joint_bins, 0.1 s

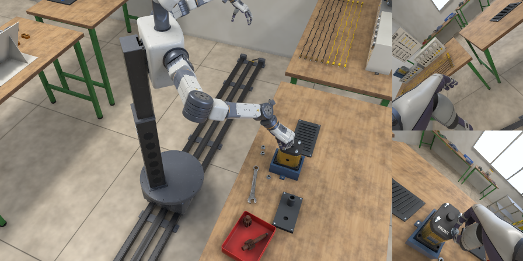R joints 28 105 -53 110 49 -44 78, 433 -596 178, 5 -5 -100, 76 -65 7, 2, tips 9 35 124, 16 60 124, 7 45 63, -10 43 55, -22 42 51. L joints 60 53 -41 65 87 -75 -40, 646 425 217, 0 0 -100, -76 65 0, 96, tips 15 10 123, 21 -103 125, 4 -104 126, -13 -104 122, -29 -103 103. Torso joints 816. Base. Camera -216 -1457 1372, 19 66 -73, 95 -30 -3

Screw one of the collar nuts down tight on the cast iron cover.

128 128 128 128 128 128 128 0 128 128 128 128 128 128 128 128 128 128 128 128 128 128 128 128 128 128 128 128 128 128 255 128 128 128 128 128 128 128 128 128 128 128 128 128 128 128 128 128 128 128
